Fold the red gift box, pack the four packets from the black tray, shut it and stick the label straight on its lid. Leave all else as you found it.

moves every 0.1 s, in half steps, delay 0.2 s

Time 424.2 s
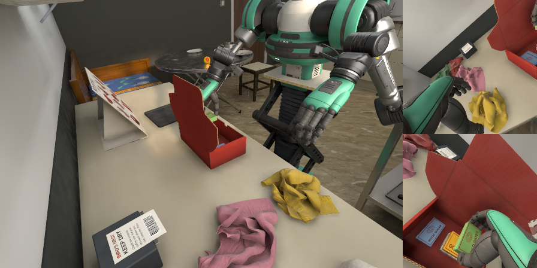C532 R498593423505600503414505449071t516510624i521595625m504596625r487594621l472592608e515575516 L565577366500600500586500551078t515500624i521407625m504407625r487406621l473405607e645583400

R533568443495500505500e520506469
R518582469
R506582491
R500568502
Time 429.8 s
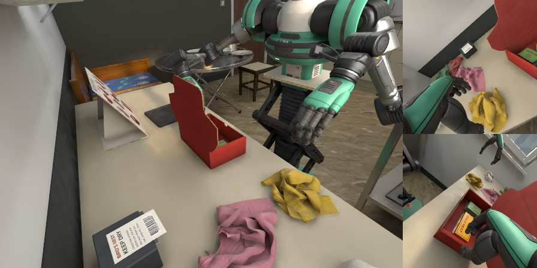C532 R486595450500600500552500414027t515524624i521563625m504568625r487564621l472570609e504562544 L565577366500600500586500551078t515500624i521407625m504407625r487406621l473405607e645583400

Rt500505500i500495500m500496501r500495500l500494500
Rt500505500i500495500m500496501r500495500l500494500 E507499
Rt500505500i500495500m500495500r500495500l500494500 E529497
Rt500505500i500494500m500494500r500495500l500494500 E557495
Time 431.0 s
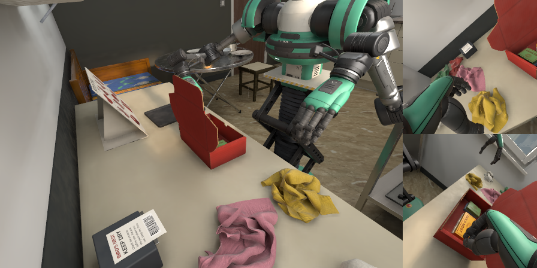C532 R486595450500600500551500414000t515540625i521551626m504552625r487551621l473553610e504562543 L565577366500600500586500551078t515500624i521407625m504407625r487406621l473405607e645583400

hold
R502508501 L467478522496502507500
R502518501 L432456545492504514500
R502522501 L415446558489504517500
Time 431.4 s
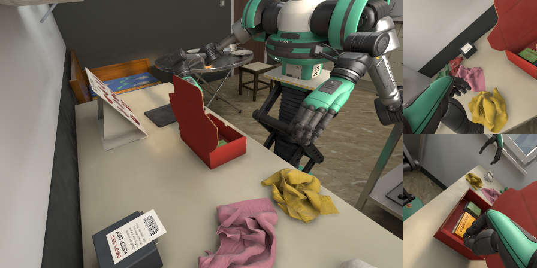C532 R486595450500600500551500414000t515541624i521551626m504551625r487551621l473553610e504562543 L564576366499600500586500551078t515500624i521407625m504407625r487406621l473405607e645583400

R500520500 L415448558491504518500
R502516501 L416450556491504518500
R502514501 L417450554491504518500
R500512500 L417448554491504518500
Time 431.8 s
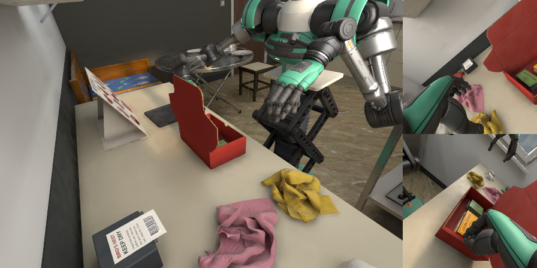C532 R486599450500600500551500414000t515541624i521551626m504551625r487551621l473553610e505563544 L548567376489599494586512549078t515500624i521407625m504407625r487406621l473405607e634582394

R500510500 L417448554493504519500
R500508500 L417448554492504521500
R500508500 L416450556490504520500
Rt501507498i499492497m500499500r500496500l500496500 L417456559488504523500
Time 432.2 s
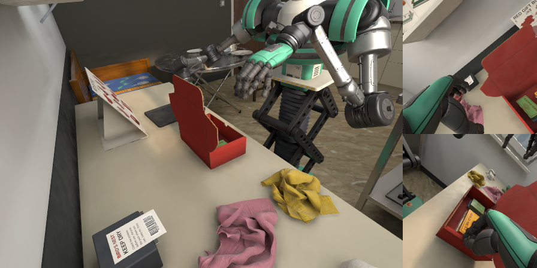C532 R487602450500600500551500414000t515541624i521551626m504551625r487551621l473553610e506564544 L528555388475596487585528545078t515500624i521407625m504407625r487406621l473405607e617579390

L415468561485502528500
L417488562481498538500
L421506564476496546500
L428522563474494550500
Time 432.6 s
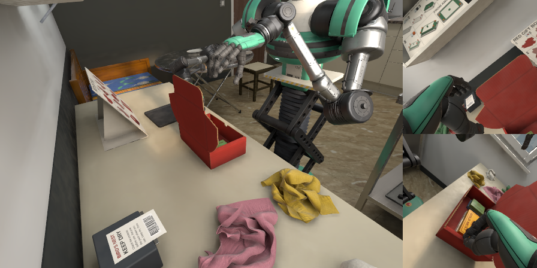C532 R487602450500600500551500414000t515541624i521550625m504550624r487547622l473550610e506564544 L510546400459588478579547540078t515500624i521407625m504407625r487406621l473405607e602576392

L432530561475494552500
L434534558474494554500
Ri499496498r500504500l500502500 L439534556474494550500e502526546
Ri499493498r501500500l500500499 L462524538483498532500
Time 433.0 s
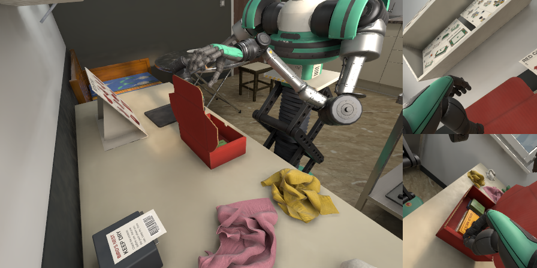C532 R487602450500600500551500414000t515541624i521550625m504550624r487547621l473549610e506564544 L495549411436567463559574533078t515500624i521407625m504407625r487406621l473405607e602583401

L484512514493500512500
Rr500498500l500499500
Ri499494498r500501500l500501500
Rt501508497i499496498r500504500l500504500
